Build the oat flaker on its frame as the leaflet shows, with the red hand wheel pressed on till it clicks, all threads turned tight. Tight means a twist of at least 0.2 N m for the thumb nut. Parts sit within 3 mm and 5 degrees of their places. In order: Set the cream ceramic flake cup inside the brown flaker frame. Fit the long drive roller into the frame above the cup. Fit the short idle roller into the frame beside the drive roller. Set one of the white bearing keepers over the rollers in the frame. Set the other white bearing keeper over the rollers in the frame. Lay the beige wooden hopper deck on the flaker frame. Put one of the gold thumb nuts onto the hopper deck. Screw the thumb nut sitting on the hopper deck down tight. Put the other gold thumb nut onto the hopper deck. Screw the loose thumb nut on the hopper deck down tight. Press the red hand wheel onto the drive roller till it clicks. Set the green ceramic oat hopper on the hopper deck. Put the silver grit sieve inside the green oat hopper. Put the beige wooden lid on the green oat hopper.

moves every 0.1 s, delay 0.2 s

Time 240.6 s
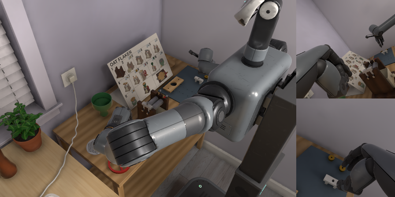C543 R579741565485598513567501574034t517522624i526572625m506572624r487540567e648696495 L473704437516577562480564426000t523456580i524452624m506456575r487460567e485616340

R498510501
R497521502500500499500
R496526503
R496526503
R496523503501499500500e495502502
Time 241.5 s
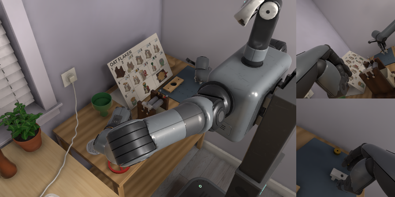C543 R577757567486598513567499575034t517522624i526572625m506572624r487540567e643699495 L473704437516577562480564426000t523456580i524452624m506456575r487460567e485616340

hold
hold
Rt500506500i499494500m500495500
Rt500511500i499488500m500490500
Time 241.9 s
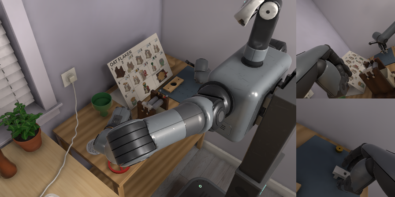C543 R577759567486598513566500575034t517522624i526572625m506572624r487540567e643699495 L473704437516577562480564426000t523456580i524452624m506456575r487460567e485616340

Rt500512500i499487500m500489500
Rt500509500i499494500m500490500
Rt500498500m500495500
Rt501504498i500496498m500500499
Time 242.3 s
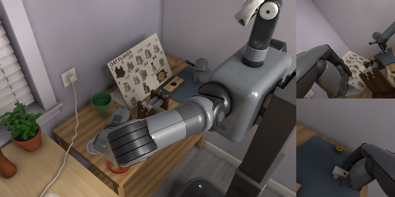C543 R577758567486598513566499575015t517531624i525562626m506562625r487540567e643699495 L473704437516577562480564426000t523456580i524452624m506456575r487460567e485616340

Rt501510497i499493498m500498498r500500497
Rt501516496i499493498m500497498
Rt501514496m500496498r500500497
Ri499492497m500495498r500500497
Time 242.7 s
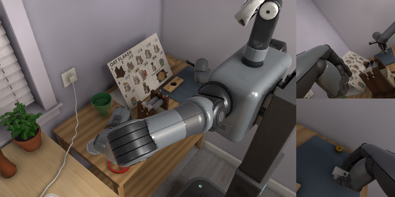C543 R577759567486598513566499575014t516531623i525561625m506562624r487540564e643699495 L473704437516577562481564426000t523456580i524452624m506456575r487460567e485616340

Rt502513496i499491497m500494498r500500497
Rr500500497
hold
R500494500r500501497
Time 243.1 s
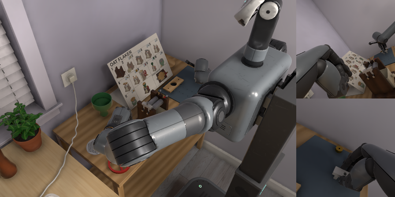C543 R577759567486598513566500575013t516531623i525560625m506562624r487540561e643699495 L473704437516577562480564426000t523456580i524452624m506456575r487460567e485616340

R500483500
R499474500500498500500
R498469500500495500500r500501498
R496468499499490500500e512489507
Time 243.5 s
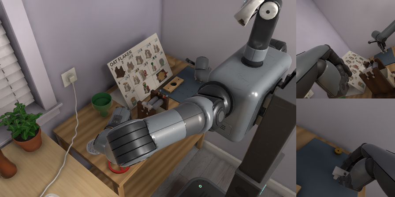C543 R576752567486598513566500575013t516531623i525560625m506562624r487541558e644698495 L473704437516577562480564426000t523456580i524452624m506456575r487460567e485616340

R495467499499486500500e516486509
R494467499500483500500e517485508
R493467499500481500500e516484507
R492467499500481500500e515483508
